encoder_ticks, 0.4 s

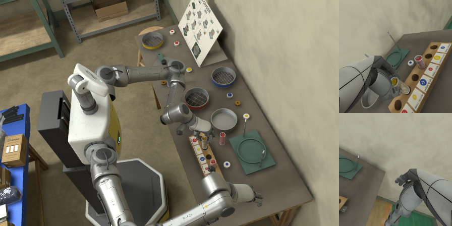R joints 75 94 -59 90 -87 66 -162, 622 -451 302, 0 0 -100, 100 0 0, 104, tips 9 -10 133, 25 112 135, 7 113 135, -11 113 131. L joints 66 29 -68 126 36 -99 86, 540 -51 112, 1 -1 -100, -97 23 -1, 20, tips 16 -32 134, 25 -68 135, 6 -68 135, -11 -47 60. Torso joints 650. Base. Camera 428 -920 1597, -2 58 -81, 99 -10 -10
2900,3113,1373,3073,1055,2800,200,104,9,-10,133,25,112,135,7,113,135,-11,113,131,2799,2375,1273,3486,2455,919,3029,20,16,-32,134,25,-68,135,6,-68,135,-11,-47,60,650,0,0,2048

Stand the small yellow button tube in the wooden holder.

2900,3113,1373,3073,1055,2800,200,104,9,-10,133,25,112,135,7,113,135,-11,113,131,2770,2372,1246,3473,2412,945,3027,5,16,-50,129,24,-58,132,6,-60,132,-11,-46,60,650,0,0,2048
